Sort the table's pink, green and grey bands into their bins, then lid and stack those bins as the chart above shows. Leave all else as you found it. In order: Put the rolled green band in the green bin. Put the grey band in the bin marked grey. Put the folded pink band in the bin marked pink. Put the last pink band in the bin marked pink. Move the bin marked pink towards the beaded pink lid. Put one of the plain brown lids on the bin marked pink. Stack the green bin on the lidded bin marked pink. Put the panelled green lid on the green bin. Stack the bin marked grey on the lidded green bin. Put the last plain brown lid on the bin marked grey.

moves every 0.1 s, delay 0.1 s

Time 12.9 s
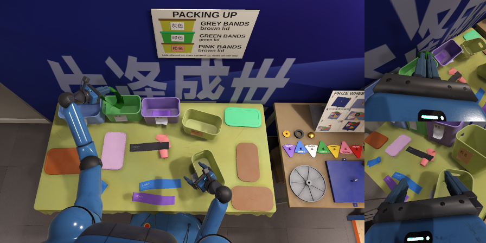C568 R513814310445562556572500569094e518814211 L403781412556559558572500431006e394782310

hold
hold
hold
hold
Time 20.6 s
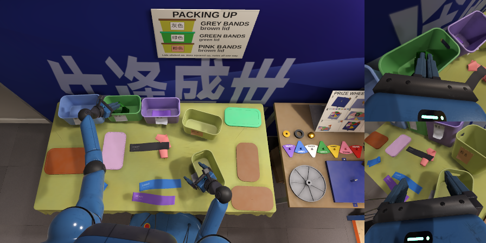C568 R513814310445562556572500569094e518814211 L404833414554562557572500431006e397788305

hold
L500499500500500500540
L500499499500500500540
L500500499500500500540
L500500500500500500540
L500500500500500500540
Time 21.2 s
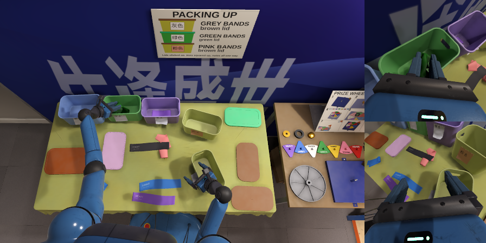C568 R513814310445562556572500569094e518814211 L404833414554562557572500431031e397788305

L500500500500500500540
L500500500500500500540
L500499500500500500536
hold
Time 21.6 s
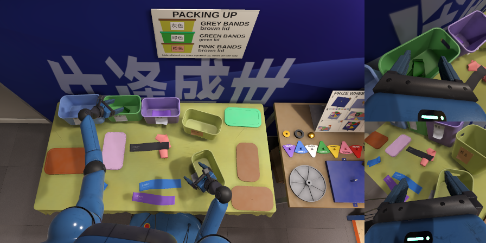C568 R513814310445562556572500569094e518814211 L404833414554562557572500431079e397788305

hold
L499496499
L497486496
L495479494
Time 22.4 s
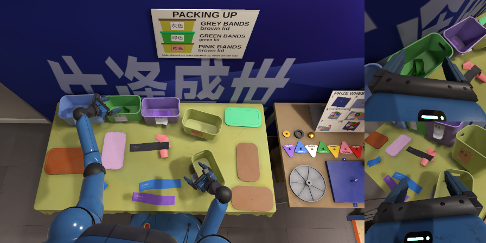C568 R513814310445562557572500569094e518814211 L401823411554562557572500431093e396790303

hold
hold
R513495498500504500500 L507501488501503500486
R528490496500509500500 L516504475501506499500
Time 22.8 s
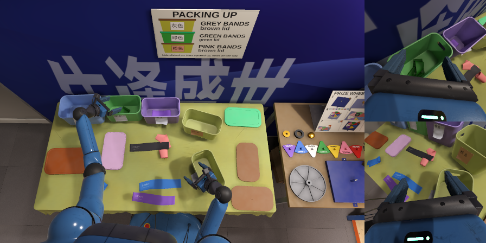C568 R514814310446562557572500569094e518814211 L402822411555562557572500431093e396790303

R540487494500513500500 L523507465501509499500
R547487492500516500500 L527509459501510499500
R551490492500517500500 L528513456500511499500
R553494493500517500500 L527516457500512498500
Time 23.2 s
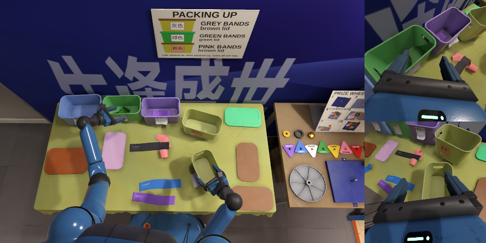C568 R529809307456562566583500555094e516814213 L410826397561561551564500423079e400799292

R554497493500517499500 L526520459501512498500
R553501492500517499500 L526523459501511499500
R553505492500517500500 L525525460500511499500
R553508492500517500500 L524527461500512498500
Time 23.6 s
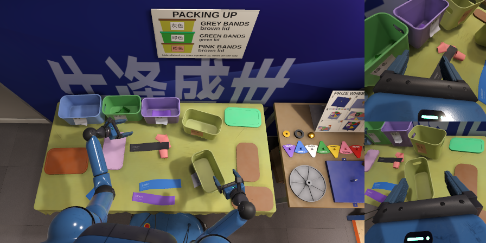C568 R555808303477562575596500529094e516815217 L423835376571559539548500412079e406807279

R553510491500517499500 L523529463501511498500
R551512492500517499500 L522529466501510499500
R542510493499514500500 L518525472500509499500
R531508495499510500500 L512518479500507499500
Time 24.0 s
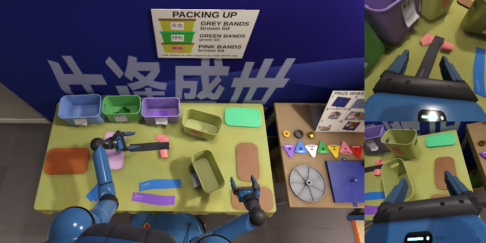C568 R578812300496561579600500505094e518815220 L433848361577557528534500406079e410811268

R517505497500506499500 L506510489
R505501499 L502503496
hold
hold
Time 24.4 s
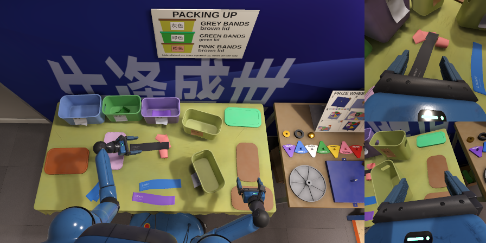C568 R584814298501562579600500498094e520815221 L436852356579556524529500404079e411812265

hold
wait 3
L499500501
hold
L500499500
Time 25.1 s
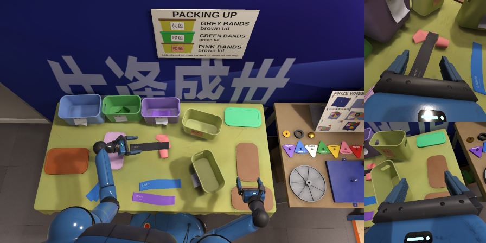C568 R584814299502562579600500498094e520815221 L435852357579556524529500404079e411812266

hold
L505506501
L513517503
L519528505
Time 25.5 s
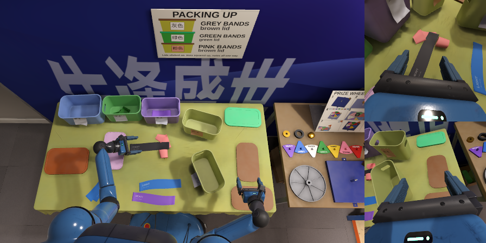C568 R584814298502562579600500498094e520815221 L436853357579556524530500404079e411812266

L522535506
L518533505
L509526503
L502517500500500501500
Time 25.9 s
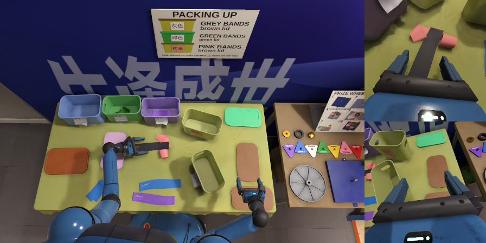C568 R584814299502562579600500498094e520815221 L444865359579556524529500404079e413811269

hold
hold
L499501500
hold
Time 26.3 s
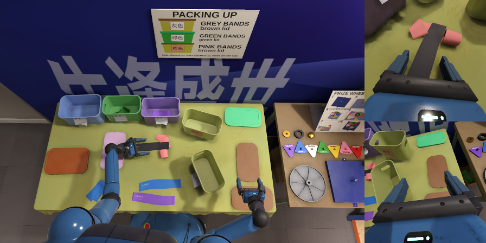C568 R584814298502562579600500498094e520815221 L445870359579557524529500404079e412811271

L499501500500500500460
L499501500500500500460
L499501500500500501460
hold
L500501500500500500460
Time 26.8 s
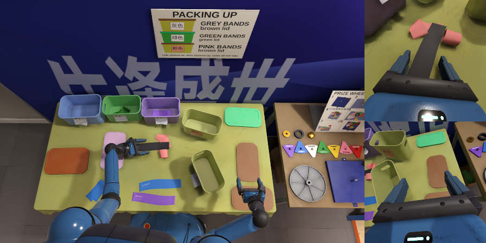C568 R584814298502562579600500498094e520815221 L445870359579557524529500404066e412811271

L500501500500500500460
L500501500500500500490
L500501500500500500490
L500501500500500501494
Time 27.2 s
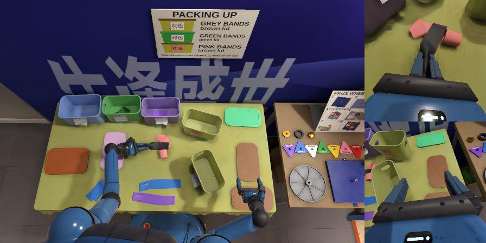C568 R584814298502562579600500498094e520815221 L445870359579556524529500404013e412811271

L500501500500500501494
L501501500500500500492
L500501501500500500495
L500501501500500500495
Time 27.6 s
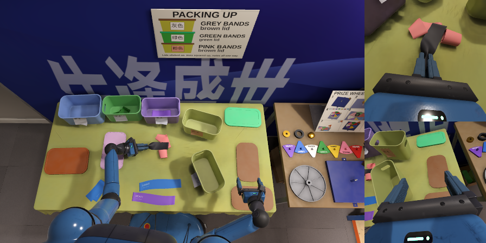C568 R584814298502562579600500498094e520815221 L445870359579557524529500404009e412811271

L500501501500500500495
hold
hold
hold
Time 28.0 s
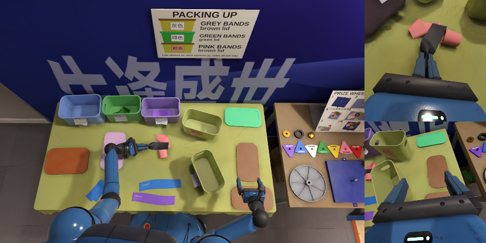C568 R584814298502562579600500498094e520815221 L445870359579556524529500404009e412811271

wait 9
L500494501
L500483501
L501468500
L501455499
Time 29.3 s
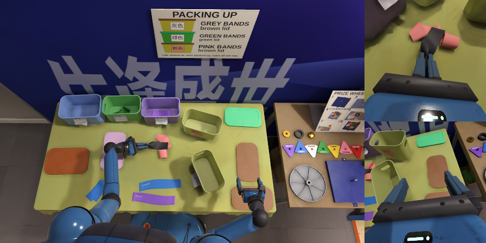C568 R584814299502562579600500498094e520815221 L445865360579557524529500404009e413811270

L500448499
L500446500
L500446500
L501446500
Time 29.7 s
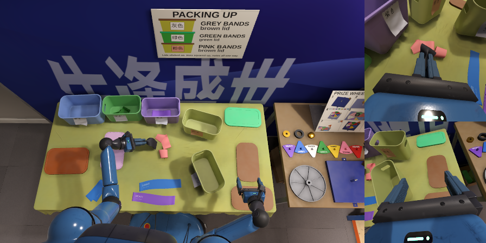C568 R584814298502562579600500498094e520815221 L445843359579557524529500404009e413812267

L506447497500501500500
L514449493500503500500
L523453489500504500500
L530458485500506500500
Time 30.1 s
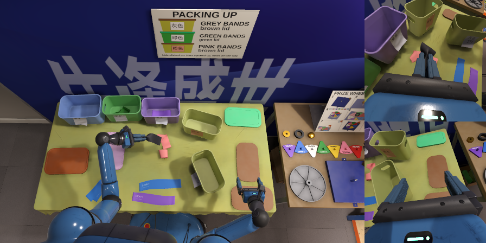C568 R584814299502562579600500498094e520815221 L449820357579557522527500404009e413812269

L536464482500507500500
L541470480500507499500
L544475478500507499500
L545478477501507500500
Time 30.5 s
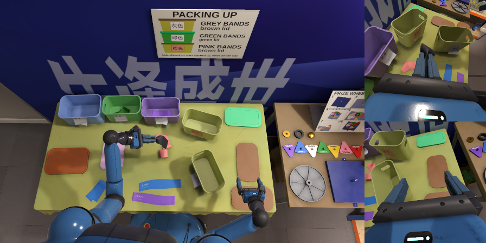C568 R584814299502562579600500498094e520815221 L464806350580558516519500402009e417811271

L545480476501506500500
L545480476500506500500
L545480477500507500500
L546481477500507500500
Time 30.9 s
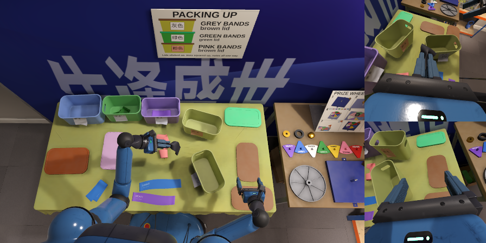C568 R584814298502562579600500498094e520815221 L486796339581558508509501400009e423811272

L546481477500507500500
L545481477500507500500
L545481476500507500500
L546483476499507500500
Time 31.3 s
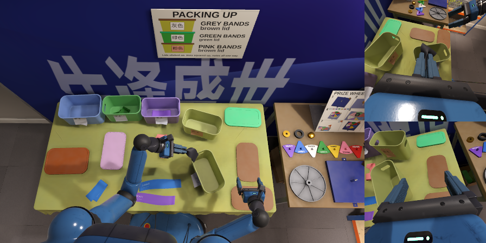C568 R584814299502562579600500498094e520815221 L506788329581559499499501400009e432808276

L547488476500507500500
L547495476500507500500
L542501478500506500500
L533505482500505500500
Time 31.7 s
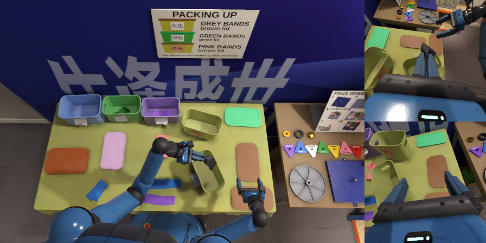C568 R584814299502562579600500498094e520815221 L525784319580559492490500401009e443805278

L521505489
L508503495
hold
L499500500
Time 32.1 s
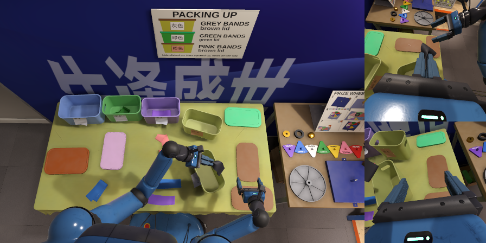C568 R584814298502562579600500498094e520815221 L535786314580559489486500401009e447804276

L500500500500501500500
hold
hold
hold
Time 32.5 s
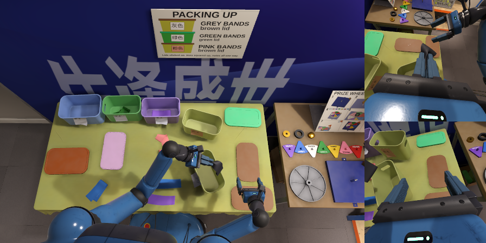C568 R584814299502562579600500498094e520815221 L535786314580559488485500401009e447804276

L499499500
hold
hold
hold
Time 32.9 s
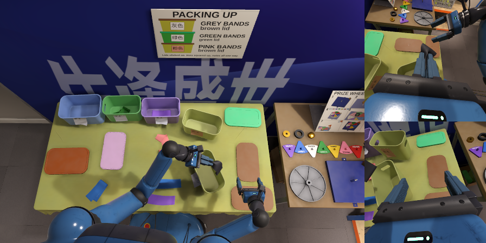C568 R584814299502562579600500498094e520815221 L535786314580559488485500401009e447804276

hold
hold
hold
hold
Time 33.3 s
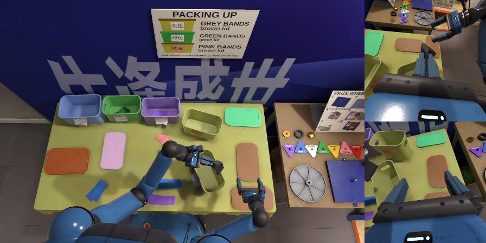C568 R584814299502562579600500498094e520815221 L535786314580559488485500401009e447804276

hold
hold
hold
hold
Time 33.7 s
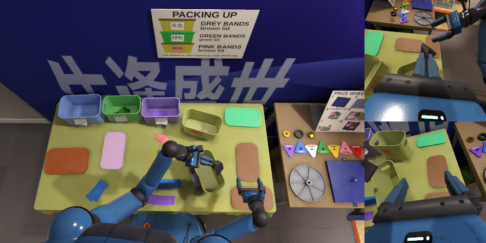C568 R584814299502562579600500498094e520815221 L535786314580559488485500401009e447804276

hold
hold
hold
hold
